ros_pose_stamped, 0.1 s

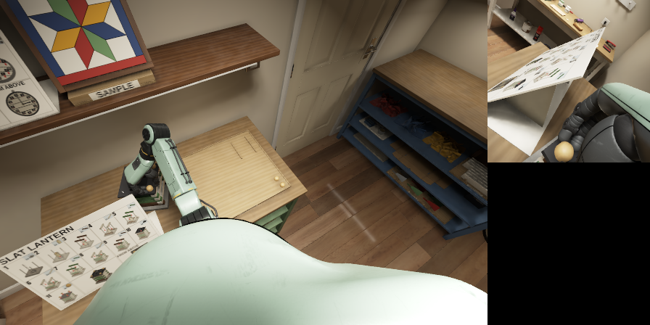R 579 219 188, 1 0 -100, -24 97 0, 25, tips 19 34 149, 30 78 150, 8 78 150, -13 48 79. Base. Camera 97 -23 936, 52 -18 -83, -33 -95 0
pose: {position: {x: 0.5795, y: 0.2190, z: 0.1884}, orientation: {x: -0.119, y: 0.993, z: -0.002, w: 0.004}}
gripper: {position: 0.0246}
thumb: {thumb_x: 0.0192, thumb_y: 0.0344, thumb_z: 0.1486}
index: {index_x: 0.0304, index_y: 0.0783, index_z: 0.1497}
middle: {middle_x: 0.0080, middle_y: 0.0778, middle_z: 0.1496}
ring: {ring_x: -0.0132, ring_y: 0.0481, ring_z: 0.0790}
base: {forward: 0.0000, left: 0.0000, turn_left: 0.000}

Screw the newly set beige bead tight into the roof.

pose: {position: {x: 0.5794, y: 0.2199, z: 0.1888}, orientation: {x: -0.189, y: 0.982, z: 0.000, w: 0.000}}
gripper: {position: 0.0247}
thumb: {thumb_x: 0.0193, thumb_y: 0.0338, thumb_z: 0.1486}
index: {index_x: 0.0309, index_y: 0.0779, index_z: 0.1497}
middle: {middle_x: 0.0080, middle_y: 0.0779, middle_z: 0.1496}
ring: {ring_x: -0.0133, ring_y: 0.0481, ring_z: 0.0791}
